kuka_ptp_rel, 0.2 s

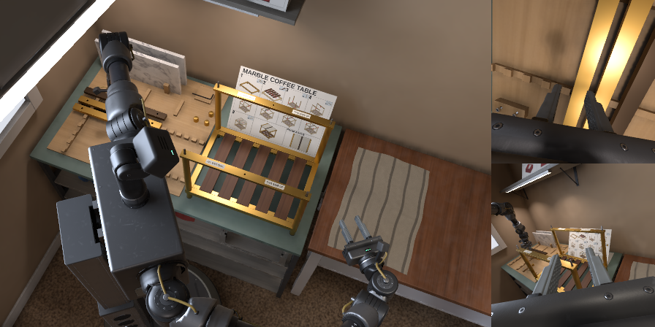R joints 93 43 -117 79 20 53 -89, 626 -150 526, 1 99 -14, 100 -1 -1, 40. L joints 30 85 -125 72 -4 20 55, 27 719 93, -16 -10 -98, 58 80 -17, 38. Torso joints 924. Base. Camera 97 -563 1849, 19 45 -87, 95 -30 5

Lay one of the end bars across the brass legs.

R: PTP_REL {A1 -0.02, A2 -0.13, A3 0.04, A4 -0.14, A5 -0.03, A6 0.01, A7 0.06}
L: PTP_REL {A1 -8.13, A2 -1.63, A3 -2.41, A4 -3.60, A5 16.11, A6 -2.25, A7 4.91}
